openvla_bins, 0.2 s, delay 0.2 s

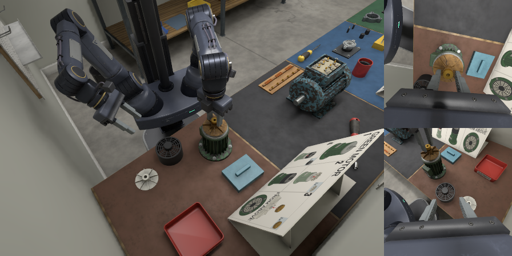R -194 -16 784, 68 53 50, -17 78 -60, 56. L 79 -30 812, 9 61 78, 69 53 -49, 35. Base. Camera 795, -9 -62 -78

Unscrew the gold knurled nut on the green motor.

128 128 128 128 128 128 129 128 128 128 135 180 194 80 128 128 128
